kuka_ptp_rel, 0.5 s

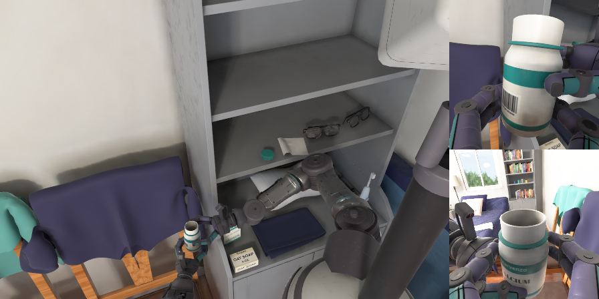R joints 70 63 91 121 -41 16 26, 395 -89 1091, 70 71 -5, 71 -70 0, 43, tips 0 -29 96, 8 25 97, -8 26 97. L joints 107 0 27 89 -68 59 97, 400 -86 1060, 34 -94 0, -94 -34 0, 33, tips 0 25 95, 8 -19 96, -8 -19 96. Torso joints 410. Camera 78 325 1798, 35 -68 -64, -90 -42 -4

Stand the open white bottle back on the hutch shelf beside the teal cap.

R: GRIP(24.2)
R: SET_thumb({thumb_x 0.0, thumb_y 10.5, thumb_z -1.9})
R: SET_index({index_x 0.0, index_y -7.3, index_z -1.8})
R: SET_middle({middle_x 0.0, middle_y -7.0, middle_z -1.9})
L: GRIP(17.8)
